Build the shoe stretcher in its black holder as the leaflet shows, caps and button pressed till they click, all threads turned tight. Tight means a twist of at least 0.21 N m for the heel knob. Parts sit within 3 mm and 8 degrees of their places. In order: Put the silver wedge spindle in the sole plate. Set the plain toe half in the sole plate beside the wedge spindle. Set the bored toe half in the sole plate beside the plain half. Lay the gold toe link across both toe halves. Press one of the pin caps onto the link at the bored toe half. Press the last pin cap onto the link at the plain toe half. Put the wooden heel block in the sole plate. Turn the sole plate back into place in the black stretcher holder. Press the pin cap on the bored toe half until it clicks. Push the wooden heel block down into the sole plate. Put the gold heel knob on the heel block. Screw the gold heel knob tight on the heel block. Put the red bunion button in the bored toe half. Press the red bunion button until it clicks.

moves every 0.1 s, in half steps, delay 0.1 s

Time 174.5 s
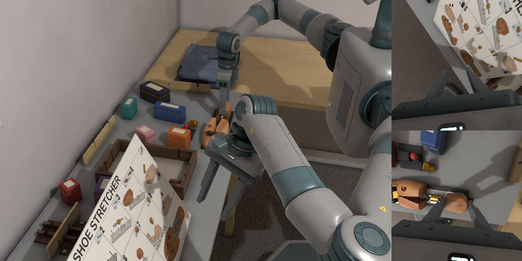C533 R534715620500600498524502597069e587633686 L515678443471595494424480561060e569634372

R503498501
hold
hold
hold
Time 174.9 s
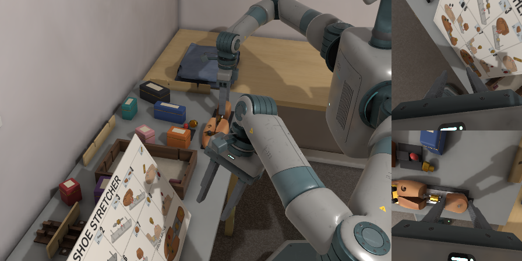C533 R534715620500600498524502597069e587633686 L515678443471595494424480561060e569634372

hold
R503498501500500500510
hold
R502498499500500500504
R502490499
R502478499
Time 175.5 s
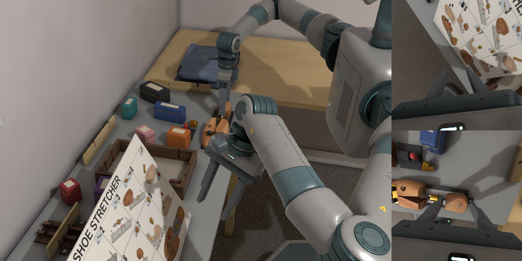C533 R534715620500600497524503597083e588633686 L515678443471595494424480561060e569634372

R502464499
R502452499
R502446499
R503446501500500500503
